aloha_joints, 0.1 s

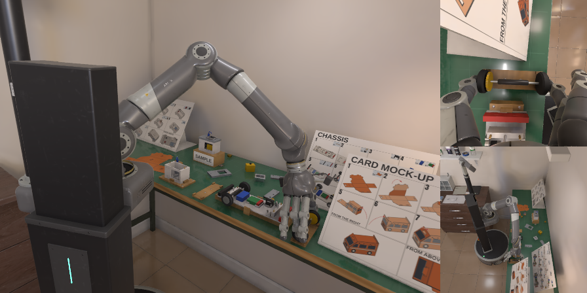R joints 38 49 -52 102 33 39 87, 151 -621 42, -16 -31 -94, -90 43 1, 130, tips 0 -79 177, 30 116 164, 0 75 179, -30 115 164. Torso joints 690. Base. Camera -641 -450 539, 93 15 -33, 19 -98 7
[0.659, 0.853, -0.909, 1.779, 0.580, 0.689, 1.524, 0.86, 0.000, -0.079, 0.177, 0.030, 0.116, 0.164, 0.000, 0.075, 0.179, -0.030, 0.115, 0.164, 0.690, 0.000, 0.000, 0.000]

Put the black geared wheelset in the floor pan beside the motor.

[0.658, 0.851, -0.910, 1.779, 0.579, 0.691, 1.524, 0.76, 0.000, -0.062, 0.179, 0.030, 0.108, 0.170, 0.000, 0.046, 0.181, -0.030, 0.108, 0.170, 0.690, 0.000, 0.000, 0.000]
